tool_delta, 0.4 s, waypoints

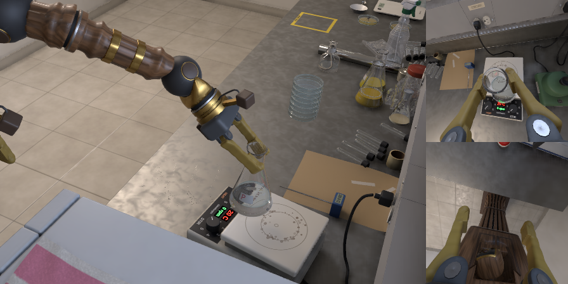R -338 484 525, 0 100 0, -43 0 -90, 100. L 105 556 680, 69 69 -22, -29 -1 -96, 33. Camera 1716, 2 61 79, 100 -4 0

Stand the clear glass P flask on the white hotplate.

R500500500 L530499561512500489467
